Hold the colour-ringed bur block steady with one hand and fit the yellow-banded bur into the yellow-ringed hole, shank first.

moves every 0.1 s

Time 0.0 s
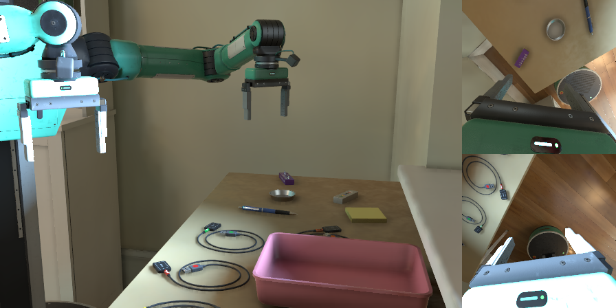C513 R422552465499600500415499447110e330507455 L517555591500600500415500448110e480523673

R499499500 L499499500
L503500497499499499500
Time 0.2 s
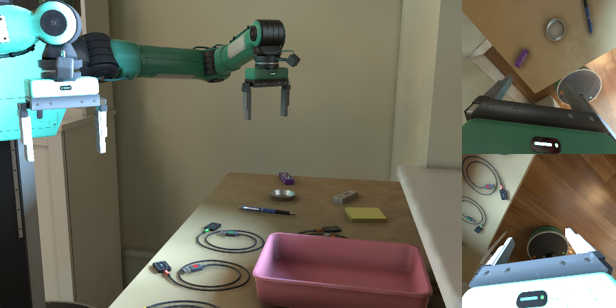C513 R422552465499600500415499447110e330507455 L517555591500600500415500447110e480523673

R498499501 L509503493497498497500
L518506487494498495500e503503495
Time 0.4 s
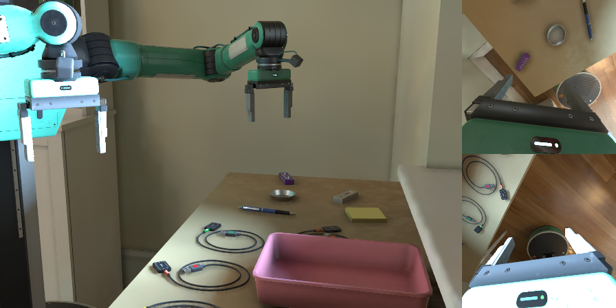C513 R422552466499600500415499447110e330507455 L520556589503600497416501446110e481522673

L525509481491497493497e504505493
R499499500 L531513477489495491500
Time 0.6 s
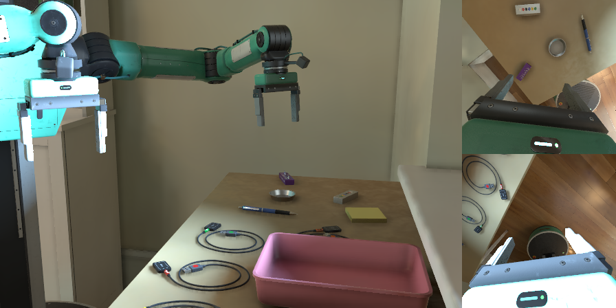C513 R422552466499600500415499447110e330507455 L526558584508599490417501444107e482524671

L535516474488495490500
L537518473487495489500
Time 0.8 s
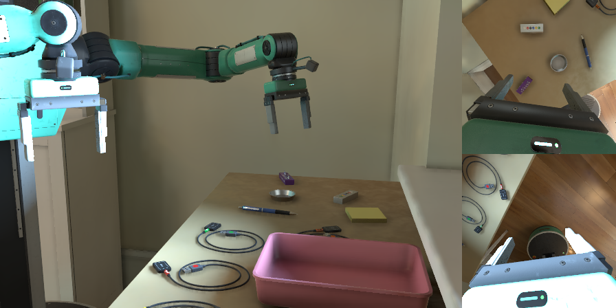C513 R422552466499600500415499447110e330507455 L535563578516597482420502440107e482523670

L537518473487494489500
L536519474487494489500
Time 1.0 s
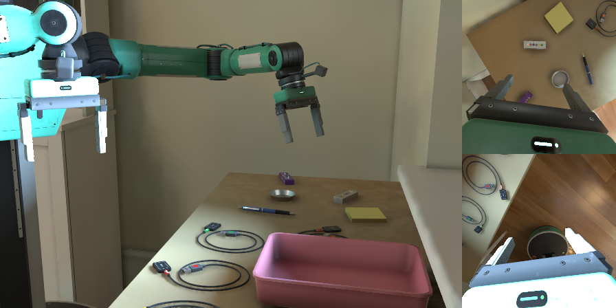C513 R422552466499600500415499447110e330507455 L543567573524594474423503436107e484521669

L536520474487494489497
L534522475487494489500
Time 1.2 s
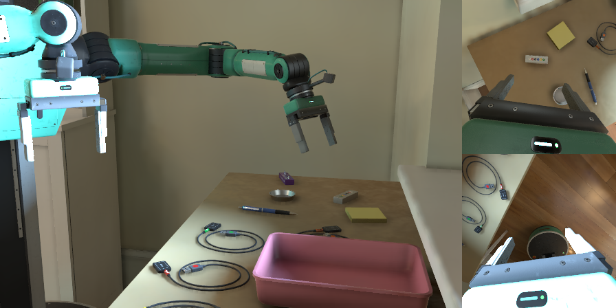C513 R422552466499600500415499447110e330507455 L551572567533589467426502433104e485519666

L533523475486495489500
L530524478487495489500
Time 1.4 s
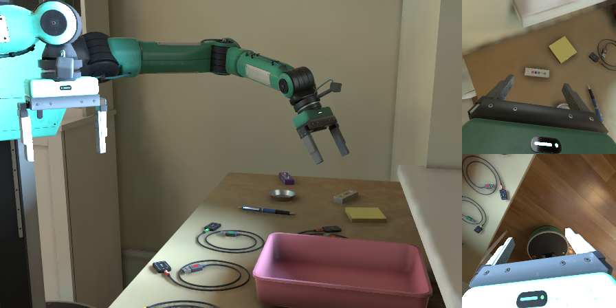C513 R422552465499600500415499447110e330507455 L559578562541582460429501430104e487516663

L526524482489495490500e511481476
L518522486491496492500e510481476
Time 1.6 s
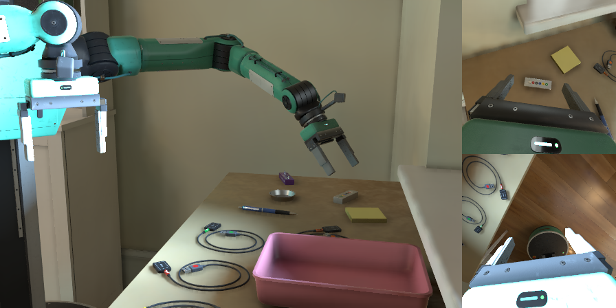C513 R422552465499600500415499447110e330507455 L564584558548576456431501427104e490512658

L510517492493498494500e507484481
L504511496495499496500e505489486
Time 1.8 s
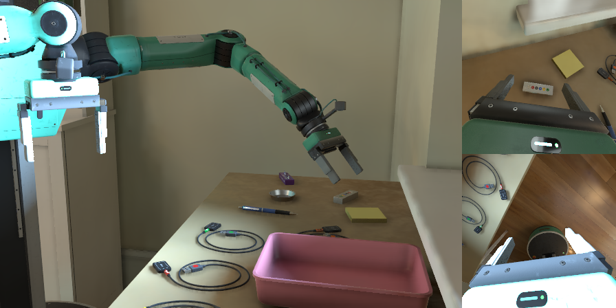C513 R422552465499600500415499447110e330507455 L566588557551573454432500426104e491509655

L500505499
L498502501
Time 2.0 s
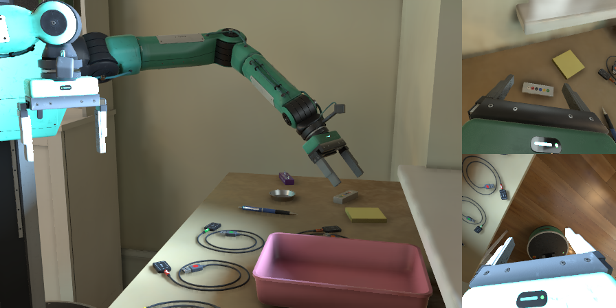C513 R422552465499600500415499447110e330507455 L566589557551572453433500426104e492508653

hold
L499499500
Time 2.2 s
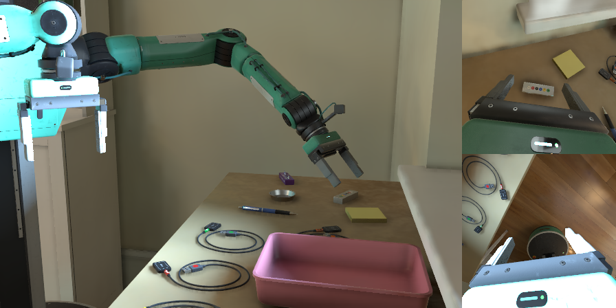C513 R422552466499600500415499447110e330507455 L566589557551572453433500426104e492508653

hold
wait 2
L498498501
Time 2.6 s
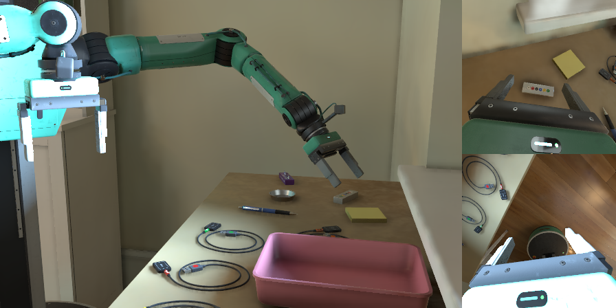C513 R422552465499600500415499447110e330507455 L566589557551572453433500426104e492508653

L497497501
L497496501
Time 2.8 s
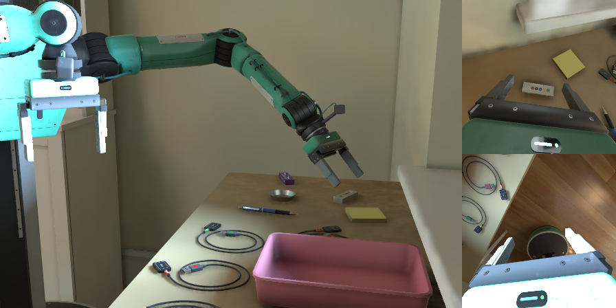C513 R422552465499600500415499447110e330507455 L566589557551572453433500426104e492508653

L498497501
hold
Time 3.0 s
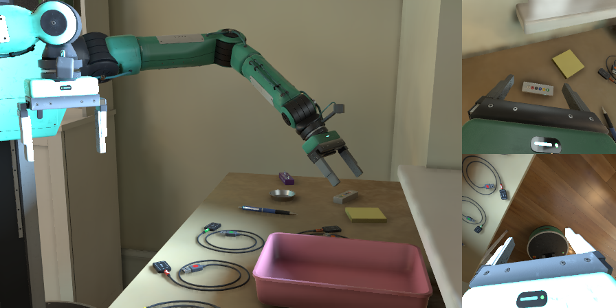C513 R422552466499600500415499447110e330507455 L566589557551572453433500426104e492509654

hold
L498503500
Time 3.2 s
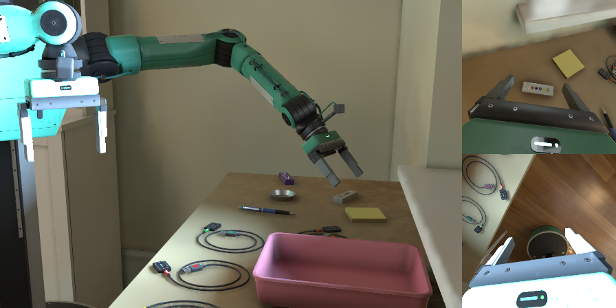C513 R422552465499600500415499447110e330507455 L566589557551572453433500426104e492509654

L498508499
L498514498
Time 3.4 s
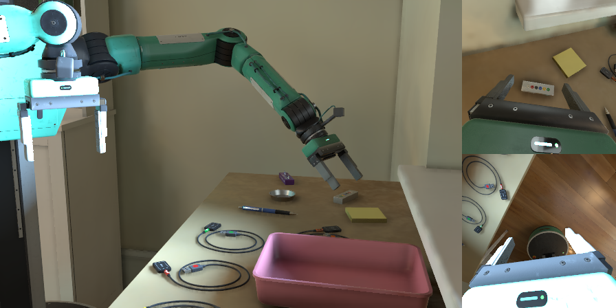C513 R422552466499600500415499447110e330507455 L566592556551572453433500426104e492508652

L498516498e507490479
L498515500e506491481
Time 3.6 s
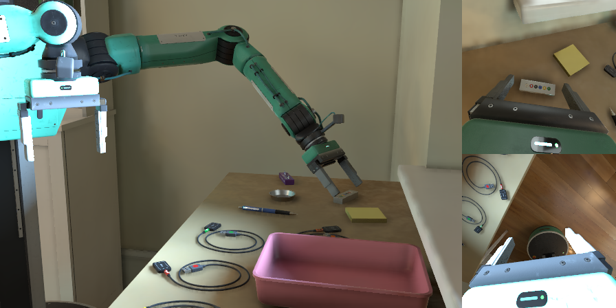C513 R422552465499600500415499447110e330507455 L566596556551572453433500426104e494506649

L498510500e504494486
L498505501e503496489
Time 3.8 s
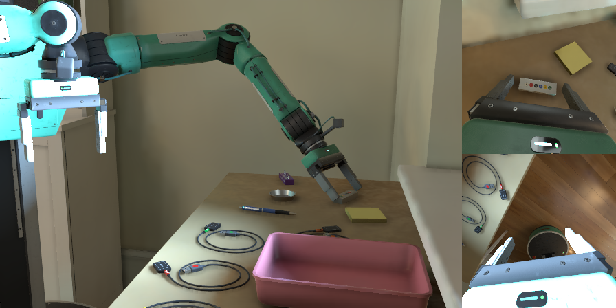C513 R422552465499600500415499447110e330507455 L565598556551572453433500426104e494505647

L499502501
hold
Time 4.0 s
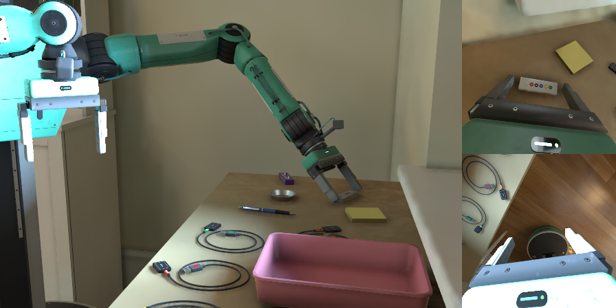C513 R422552465499600500415499447110e330507455 L566599556551572453433500426104e494505646

hold
hold
L498498500500500500460
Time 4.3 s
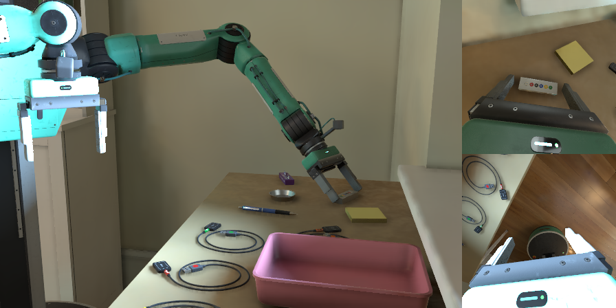C513 R422552465499600500415499447110e330507455 L566599556551572453433500426104e495505646

L498498500500500500460
L499498501500500500460
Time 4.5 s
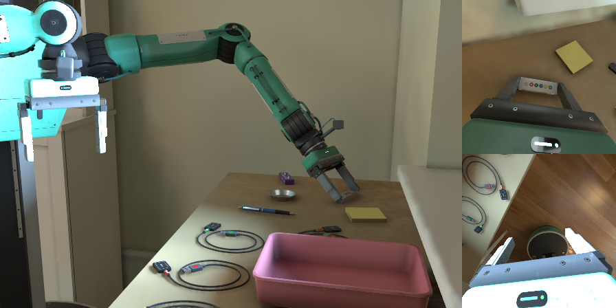C513 R422552465499600500415499447110e330507455 L565599556551572453433500426080e495505646

L499498501500500500490
L499498501500500500490
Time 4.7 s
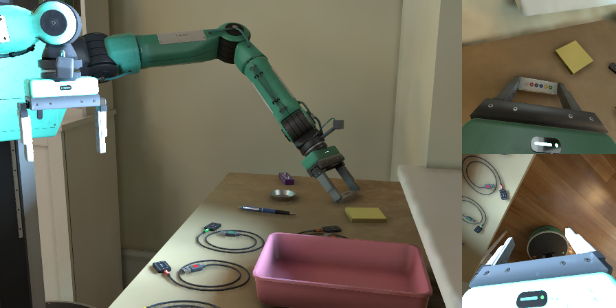C513 R422552465499600500415499447110e330507455 L565599556551572453433499426080e495505646

L499498500500500500490
hold
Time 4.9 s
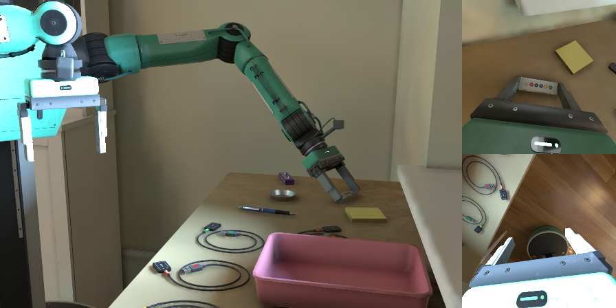C513 R422552466499600500415499447110e330507455 L566599556551572453433499426080e495505645

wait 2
L498498501
hold
